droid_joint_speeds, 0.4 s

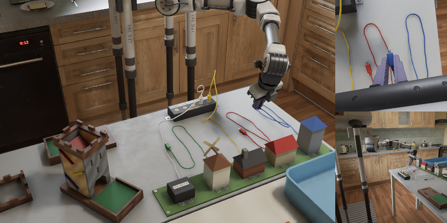R joints -53 94 103 82 77 98 144, 728 145 93, -37 6 -93, -12 99 12, 12. Torso joints 678. Base. Camera 1677 -572 843, -77 30 -56, 37 93 -2

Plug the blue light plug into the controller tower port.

[0.03, 0.21, -0.09, 0.80, 0.15, -0.27, -1.21, 1.00, 0.000, 0.000, 0.000, 0.000]
